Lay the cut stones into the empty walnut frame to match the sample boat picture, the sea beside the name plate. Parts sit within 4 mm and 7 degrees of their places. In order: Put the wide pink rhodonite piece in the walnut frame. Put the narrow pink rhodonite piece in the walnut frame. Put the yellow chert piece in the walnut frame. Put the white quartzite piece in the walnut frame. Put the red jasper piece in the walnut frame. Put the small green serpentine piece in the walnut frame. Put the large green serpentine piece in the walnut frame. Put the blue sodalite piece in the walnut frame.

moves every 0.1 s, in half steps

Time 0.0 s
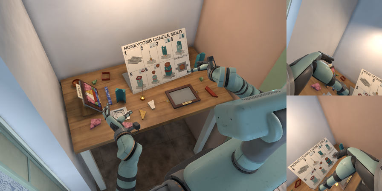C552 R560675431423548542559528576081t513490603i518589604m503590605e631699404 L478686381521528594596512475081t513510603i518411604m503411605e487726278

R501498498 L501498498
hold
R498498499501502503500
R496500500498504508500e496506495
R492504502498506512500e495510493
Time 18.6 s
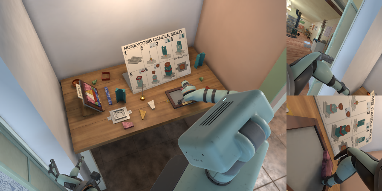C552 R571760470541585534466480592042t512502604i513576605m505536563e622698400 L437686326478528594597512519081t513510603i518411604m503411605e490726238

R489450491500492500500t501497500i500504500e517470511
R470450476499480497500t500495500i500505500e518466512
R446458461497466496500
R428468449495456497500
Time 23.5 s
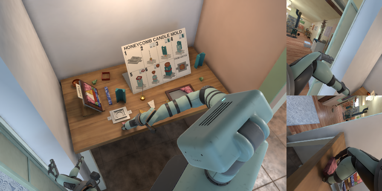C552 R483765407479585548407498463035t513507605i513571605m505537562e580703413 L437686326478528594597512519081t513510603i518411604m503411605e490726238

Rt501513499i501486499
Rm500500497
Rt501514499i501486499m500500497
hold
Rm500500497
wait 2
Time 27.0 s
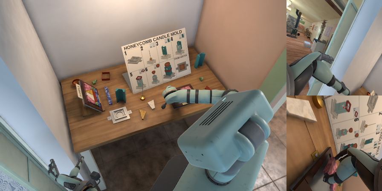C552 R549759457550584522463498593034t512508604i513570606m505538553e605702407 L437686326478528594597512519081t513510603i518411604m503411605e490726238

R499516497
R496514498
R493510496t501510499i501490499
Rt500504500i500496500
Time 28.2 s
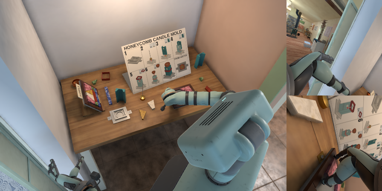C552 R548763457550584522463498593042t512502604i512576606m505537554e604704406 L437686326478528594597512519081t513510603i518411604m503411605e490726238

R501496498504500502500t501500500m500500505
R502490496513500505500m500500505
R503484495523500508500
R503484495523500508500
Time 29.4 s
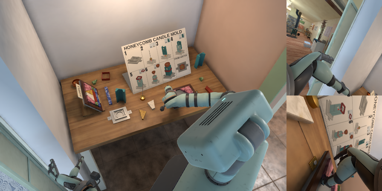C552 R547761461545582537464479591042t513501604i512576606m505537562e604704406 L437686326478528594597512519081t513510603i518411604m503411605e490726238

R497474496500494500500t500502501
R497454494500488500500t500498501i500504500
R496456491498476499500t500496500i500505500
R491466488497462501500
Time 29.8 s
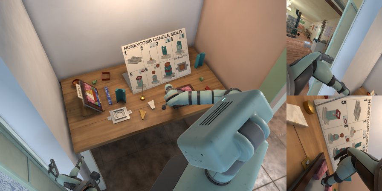C552 R546754460541582541455479587045t513500605i512579606m505537562e609700408 L437686326478528594597512519081t513510603i518411604m503411605e490726238

R488474484498454499500e538434526
R486480481496448498500e533428527
R484486480496446498500t500499500e529430523
R483488481496446498500
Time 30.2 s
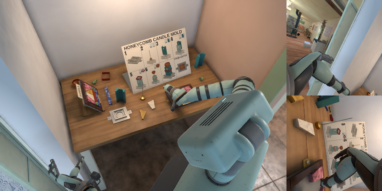C552 R542750457524582552426481564048t513498604i512581606m505537562e616685413 L437686326478528594597512519081t513510603i518411604m503411605e490726238

R483488481496446498500
R481490480496444498500
R479492479498444499500
R480492478498446499500
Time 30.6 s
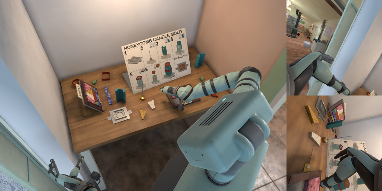C552 R538749454506583556407484534049t513497604i512581606m505537562e619674416 L437686326478528594597512519081t513510603i518411604m503411605e490726238

R479492479497446496500
R478494479497444496500
R476494478499444497500
R473494478499444497500
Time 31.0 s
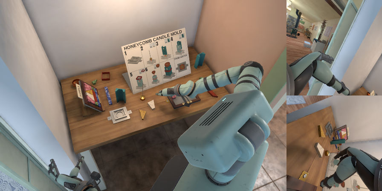C552 R532748449483583553402487489049t513497604i512581606m505537562e618668417 L437686326478528594597512519081t513510603i518411604m503411605e490726238

R471496477499446497500
R470496476500446496500
R464496474500444496500
R461496472500444496500
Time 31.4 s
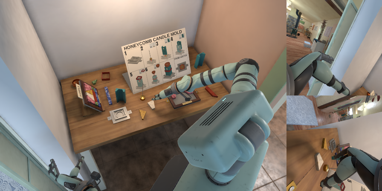C552 R524748443465584542414490450049t513497604i512581606m505537562e613667420 L437686326478528594597512519081t513510603i518411604m503411605e490726238

R457498470503446495500
R455498466503446495500
R449500460503446495500e446522516
R444502457503450495500
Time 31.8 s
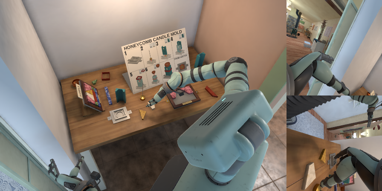C552 R514748435453584527441494419049t513497604i512581606m505537562e602670424 L437686326478528594597512519081t513510603i518411604m503411605e490726238

R445508458505458496500
R449512460505464496500
R460518469504472497500
R473522478503480499500
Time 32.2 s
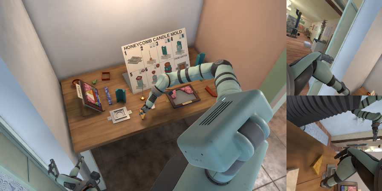C552 R503752427450585516466498406049t513497604i512581606m505537562e589675426 L437686326478528594597512519081t513510603i518411604m503411605e490726238

R488512489503490499500
R498502495
hold
hold
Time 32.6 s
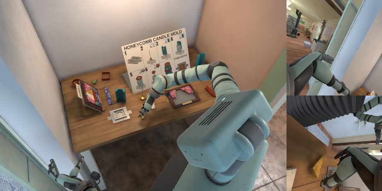C552 R501754426449585515470499404049t513497604i512581606m505537562e587677426 L437686326478528594597512519081t513510603i518411604m503411605e490726238

R510516494500502500500
R518534492
R517538494500502500500
R512532495t500503500i500498500
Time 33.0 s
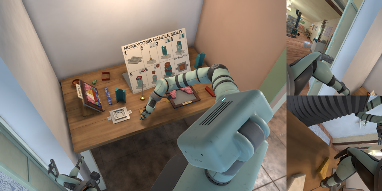C552 R504760425449585515469498405049t513497604i512581606m505537562e588680425 L437686326478528594597512519081t513510603i518411604m503411605e490726238

R507524495
R505516496t500508501i500493501m500500498
R502508496t500501500i501500500m500499500
Rm500500501
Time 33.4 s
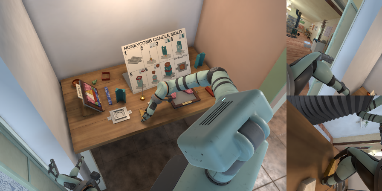C552 R505765425449585515469498405042t513503605i512576606m505537561e587683424 L437686326478528594597512519081t513510603i518411604m503411605e490726238

Ri500502499m500500501
Rt500501500i500500499
Rt500504500i500496500
R501496498i500495500
Ri500494500
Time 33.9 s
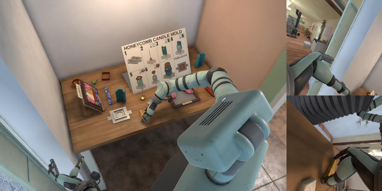C552 R505765425449585515469499405040t513504605i513575605m505537562e587683424 L437686326478528594597512519081t513510603i518411604m503411605e490726238

Rt500503500i500495500
Rt500503500i500495500
Rt500503500i500495500
Rt500499500i500499500
Rt500504500i500494500m500500499
Rt501511500i501489500m500500497
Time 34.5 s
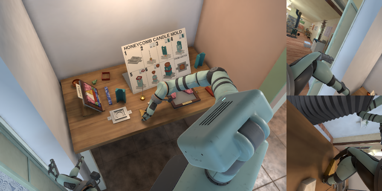C552 R505765425449585515469499405036t513505605i513571605m505537562e587683424 L437686326478528594597512519081t513510603i518411604m503411605e490726238

Rt501514499i501486499
Rm500500497
Rt501515499i501486498m500500497
hold
Rm500500497
R501492498
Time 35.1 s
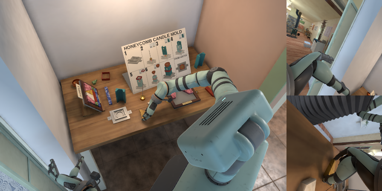C552 R505765425450585515469499405034t513506605i513569605m505537557e587683424 L437686326478528594597512519081t513510603i518411604m503411605e490726238

R499474497497504501500
R498456499495510502500m500500498
R496452507490520506500
R495458513484530509500
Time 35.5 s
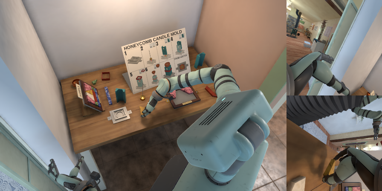C552 R504757426449585516458492409034t513506605i513569605m505537554e591680425 L437686326478528594597512519081t513510603i518411604m503411605e490726238

R499466513484540512500m500501498
R505472512486546513500
R511476506491548513500
R513478501496550511500
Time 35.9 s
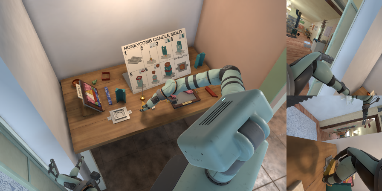C552 R505752429449582524435480427035t513506605i513569605m505538553e600679422 L437686326478528594597512519081t513510603i518411604m503411605e490726238

R515480497498550508500
R518484496499550506500
R521484495502550505500
R523486495503552504500
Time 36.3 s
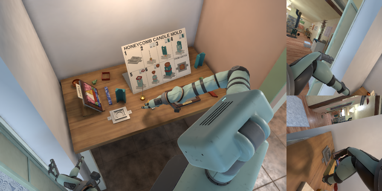C552 R510748429459581543411476461035t513506605i513569605m505538553e608678420 L437686326478528594597512519081t513510603i518411604m503411605e490726238

R525488496501552503500
R529488498502550501500
R534490500501552498500
R535490503501552498500
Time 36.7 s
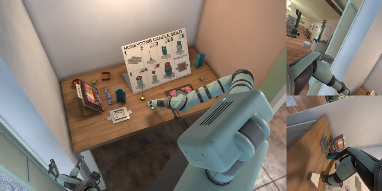C552 R517747430479581555403476499035t513506605i513569605m505538553e613680417 L437686326478528594597512519081t513510603i518411604m503411605e490726238

R539492508500552496500
R543494512498552495500
R547496519497550496500
R551498524497550496500e507524483
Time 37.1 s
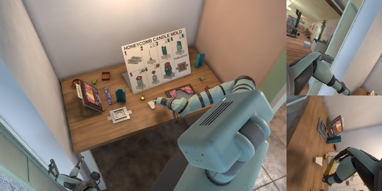C552 R528746434503583556409479536035t513506605i513569605m505538553e616686413 L437686326478528594597512519081t513510603i518411604m503411605e490726238

R558500532497552494500
R562502541495552493500
R567504548496552491500
R569508556494550490500e505510491
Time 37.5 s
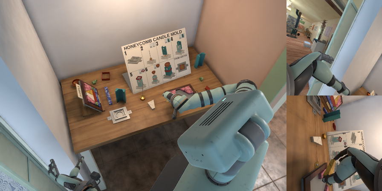C552 R541747442525584548425485565035t513506605i513569605m505538553e618689410 L437686326478528594597512519081t513510603i518411604m503411605e490726238

R573514563492550489500e501504498
R572518565492548489500e496506500
R562520557494540490500
R549522548494534490500
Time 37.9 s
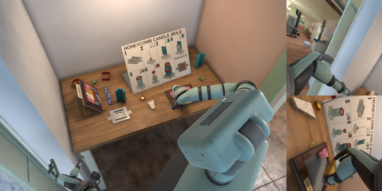C552 R558752456547583529454496588035t513506605i513569605m505538553e618690409 L437686326478528594597512519081t513510603i518411604m503411605e490726238

R535522535495526493500
R522518521497518496500
R510510510501510498500
R504502502
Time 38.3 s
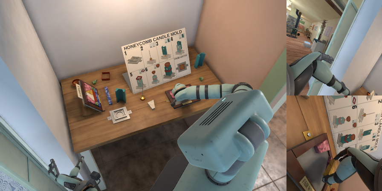C552 R563756460552582521464498593035t513506605i513569605m505538553e615693409 L437686326478528594597512519081t513510603i518411604m503411605e490726238

Rt499515499
R499496497500500500500
hold
hold
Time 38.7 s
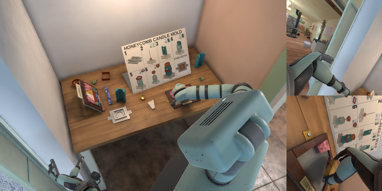C552 R563756460552582521464498593034t512506605i513569605m505538553e615693409 L437686326478528594597512519081t513510603i518411604m503411605e490726238

R498506499
R498516499
R501518498
R501516498
